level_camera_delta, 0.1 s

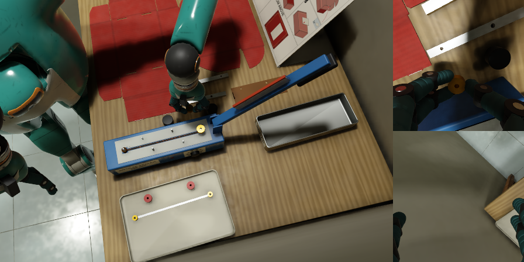R -360 544 50, -23 88 -42, 52 48 71, 126, tips 0 -75 146, 12 74 147, -12 74 147. L -54 768 352, 0 100 0, 97 0 -23, 12, tips 0 15 145, 12 -14 146, -12 -13 146. Base. Camera 829, -4 94 34, 100 5 0

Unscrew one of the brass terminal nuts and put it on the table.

R500500500500500500500 L500525499500495499488t500492497i500505499m500506498 B500500500
